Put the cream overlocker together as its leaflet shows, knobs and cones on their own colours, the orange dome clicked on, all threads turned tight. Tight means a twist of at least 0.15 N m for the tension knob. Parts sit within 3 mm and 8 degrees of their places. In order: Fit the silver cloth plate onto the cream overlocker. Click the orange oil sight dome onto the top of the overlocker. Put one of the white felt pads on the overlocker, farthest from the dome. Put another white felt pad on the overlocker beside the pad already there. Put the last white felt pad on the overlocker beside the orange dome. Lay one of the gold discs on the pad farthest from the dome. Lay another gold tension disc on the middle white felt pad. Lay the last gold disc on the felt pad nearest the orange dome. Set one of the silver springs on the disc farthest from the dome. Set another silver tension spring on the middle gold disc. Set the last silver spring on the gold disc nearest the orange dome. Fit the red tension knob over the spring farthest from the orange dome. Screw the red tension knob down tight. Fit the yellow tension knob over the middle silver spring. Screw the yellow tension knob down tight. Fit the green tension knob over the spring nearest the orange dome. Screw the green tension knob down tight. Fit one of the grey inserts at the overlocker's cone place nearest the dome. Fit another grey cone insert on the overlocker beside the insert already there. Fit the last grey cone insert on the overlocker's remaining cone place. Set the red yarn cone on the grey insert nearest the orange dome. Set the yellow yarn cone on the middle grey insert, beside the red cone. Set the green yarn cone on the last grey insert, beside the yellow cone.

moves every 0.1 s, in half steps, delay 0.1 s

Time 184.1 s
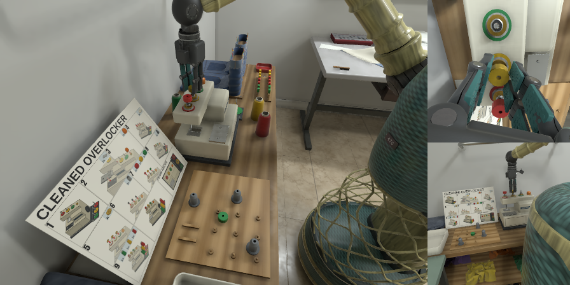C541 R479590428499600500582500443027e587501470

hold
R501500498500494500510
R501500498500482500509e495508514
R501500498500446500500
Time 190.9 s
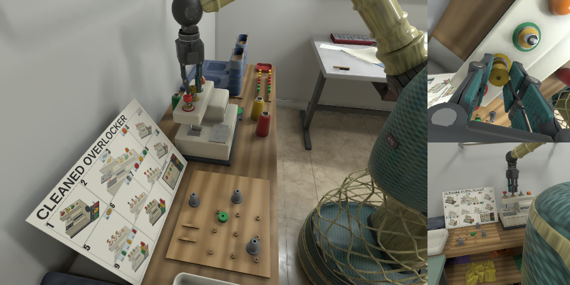C541 R478590428499600499600501506026e589496461

R501500498503568500500e504486459
R500500500503540500500
R502500501500518500500
hold
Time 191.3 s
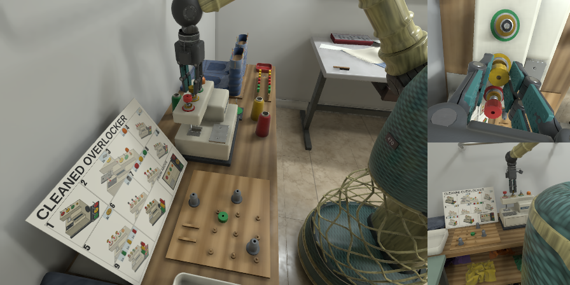C541 R478590428500600500594500465026e589495456

hold
R500500500500502500514
hold
hold
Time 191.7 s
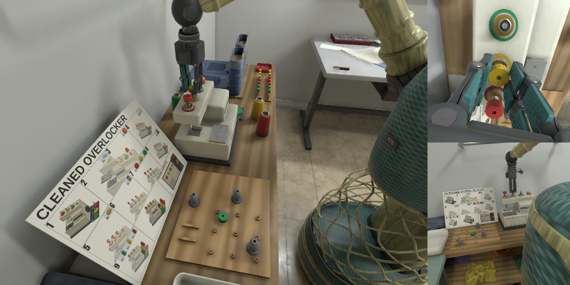C541 R478590428500600500593500464041e589495456

hold
R501490498
R501472498
R508462489500498500500
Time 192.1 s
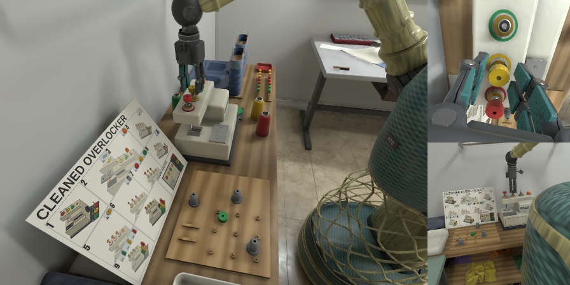C541 R479589428500600500593500463040e590494455

R519466467500496500500
R531476441500490500500
R546486417500480500500e524478476
R554492406500472500500e526478477
